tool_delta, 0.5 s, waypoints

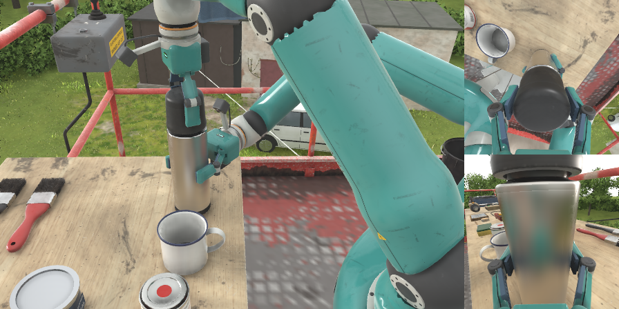R -96 455 656, -62 -1 -78, -78 0 62, 72. L -88 334 667, 0 100 0, -40 0 92, 72. Camera 562, 0 54 84, 100 1 0

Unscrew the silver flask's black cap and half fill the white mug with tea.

R500502498483500500491 L500501499500500376491
